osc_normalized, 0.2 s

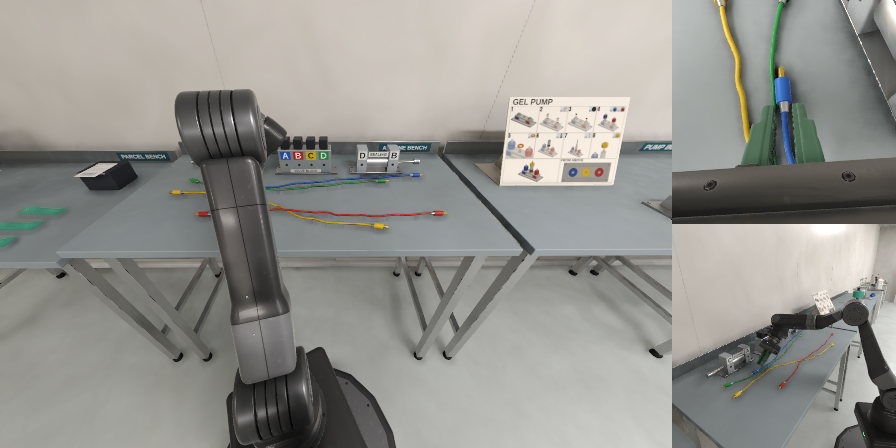R 704 -49 42, 43 58 -69, 80 -59 0, 14. Base. Camera -92 -39 416, 69 -35 -63, -45 -89 0

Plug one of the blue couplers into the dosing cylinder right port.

[0.005, -0.009, -0.082, 0.005, -0.002, 0.018, 0.76, 0.000, 0.000, 0.000]
